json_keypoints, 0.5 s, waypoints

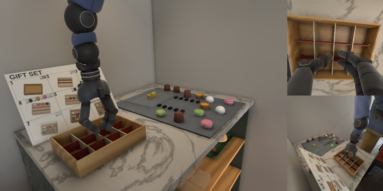R 355 -703 933, -4 -3 -100, -82 -57 5, 16, tips 0 -20 177, 15 19 178, -15 19 178. Base. Camera 308 -107 1225, -18 -94 -30, -98 21 -6
{"arm": {"points": [359.5, -699.1, 1053.2, 370.0, -692.5, 932.5, 340.1, -713.1, 934.3], "thumb": [0.0, -20.1, 176.8], "index": [15.2, 18.9, 178.2], "middle": [-15.2, 18.6, 177.9]}, "base": [0.0, 0.0, 0.000]}

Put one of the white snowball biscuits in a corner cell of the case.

{"arm": {"points": [183.7, -732.2, 1064.3, 195.9, -725.5, 943.8, 164.5, -743.5, 945.0], "thumb": [0.0, -20.0, 176.9], "index": [15.2, 18.7, 178.3], "middle": [-15.2, 18.8, 177.9]}}
